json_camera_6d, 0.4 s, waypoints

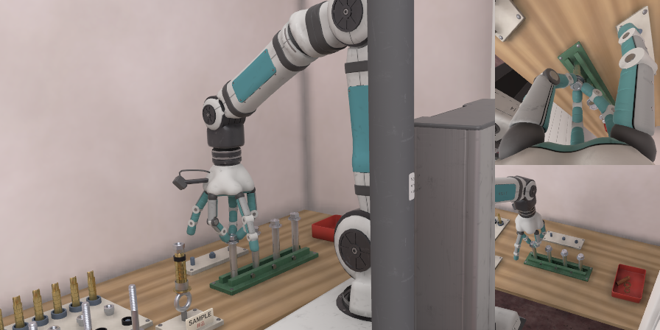R -34 142 1304, 5 98 20, 67 -18 72, 14, tips 0 -15 146, 90 -29 145, 8 12 146, -10 13 146, -90 -29 145. Camera 1337, -5 -98 -20
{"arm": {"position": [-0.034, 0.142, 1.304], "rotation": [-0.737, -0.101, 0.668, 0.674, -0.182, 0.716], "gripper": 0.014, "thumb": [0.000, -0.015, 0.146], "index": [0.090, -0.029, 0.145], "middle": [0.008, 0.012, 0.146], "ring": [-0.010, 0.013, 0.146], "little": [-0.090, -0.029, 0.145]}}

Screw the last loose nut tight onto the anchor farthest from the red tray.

{"arm": {"position": [-0.032, 0.141, 1.304], "rotation": [0.036, -0.208, 0.978, 0.998, -0.041, -0.045], "gripper": 0.001, "thumb": [0.000, -0.004, 0.139], "index": [0.089, -0.029, 0.145], "middle": [0.001, 0.006, 0.141], "ring": [-0.005, 0.002, 0.140], "little": [-0.089, -0.029, 0.145]}}
